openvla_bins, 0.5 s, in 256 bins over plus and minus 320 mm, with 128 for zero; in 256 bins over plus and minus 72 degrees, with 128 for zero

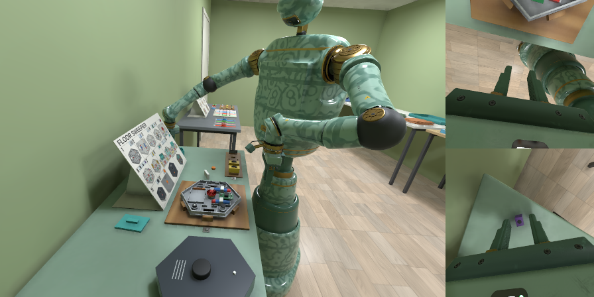R -341 -30 1293, -15 87 47, 76 -20 61, 36. L 167 119 761, -6 92 38, 4 -38 92, 32. Base. Camera 512, 6 -92 -38

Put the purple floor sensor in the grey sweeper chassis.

128 128 128 128 128 128 0 128 128 128 128 128 128 73 128 128 128
